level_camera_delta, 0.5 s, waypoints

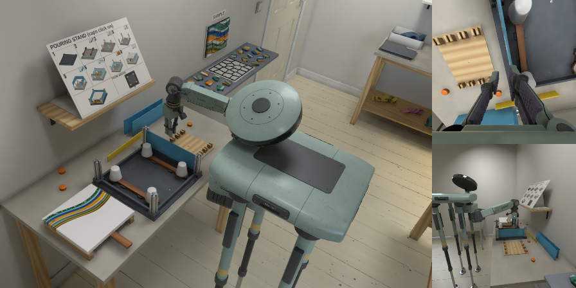R -90 1092 1444, -2 100 -2, -71 -2 -70, 20. Base. Camera 2085, 7 62 78, 99 -11 0

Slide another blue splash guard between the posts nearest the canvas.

R477501557498557501500 B500500500
